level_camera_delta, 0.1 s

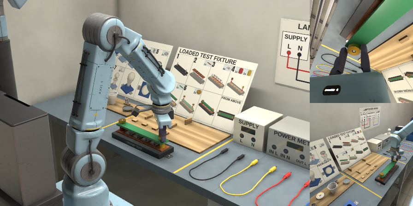R 17 661 1364, 0 100 0, -18 0 98, 35. Camera 736, 0 37 93, 100 1 0

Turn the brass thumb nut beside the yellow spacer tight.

R493500497500450500500
